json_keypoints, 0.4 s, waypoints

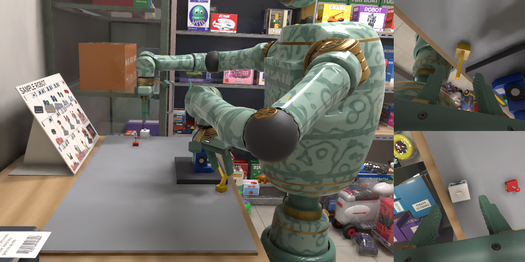R 540 -396 110, 0 0 -100, 8 100 0, 58. L 293 123 79, -31 -26 -91, 65 -76 -1, 44. Base. Camera 436 1020 416, -7 -97 -25, -100 6 5
{"right": {"points": [540.1, -396.6, 229.9, 536.6, -434.8, 109.7, 542.6, -357.5, 110.0]}, "left": {"points": [330.2, 154.2, 189.1, 313.5, 99.0, 79.1, 272.0, 147.2, 79.6]}, "base": [0.0, 0.0, 0.000]}

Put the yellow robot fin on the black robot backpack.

{"right": {"points": [540.1, -396.5, 230.1, 536.6, -434.6, 109.9, 542.6, -357.3, 110.2]}, "left": {"points": [329.8, 155.5, 141.7, 314.1, 99.4, 32.1, 272.2, 147.2, 32.1]}, "base": [-0.1, 0.0, 0.000]}
